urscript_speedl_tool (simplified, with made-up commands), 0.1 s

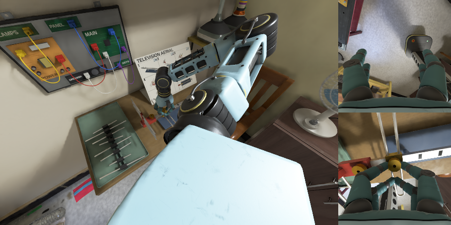R -22 510 403, 0 100 0, 90 0 44, 19, tips 18 -18 130, 19 18 131, -19 5 127, -19 -5 127. L -409 305 -374, 0 100 0, 41 0 91, 112, tips 19 66 131, 19 -66 131, -19 -66 131, -19 66 131. Base. Head -66 52. Camera 1416, 0 79 62, 100 0 0

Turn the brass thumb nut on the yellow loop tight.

right: speedl(in_tool([0.000, 0.000, 0.000, 0.00, 0.00, 0.00]), a=5)
right: rq_move(245)
right: set_thumb([0.000, 0.000, 0.000])
right: set_index([0.000, 0.000, 0.000])
right: set_middle([0.000, 0.000, 0.000])
right: set_ring([0.000, 0.000, 0.000])
left: speedl(in_tool([0.000, 0.000, 0.000, 0.00, 0.00, 0.00]), a=5)
left: rq_move(0)
left: set_thumb([0.000, 0.000, 0.000])
left: set_index([0.000, 0.000, 0.000])
left: set_middle([0.000, 0.000, 0.000])
left: set_ring([0.000, 0.000, 0.000])
set_base([0.000, 0.000, 0.00])
set_head([0.00, 0.00])
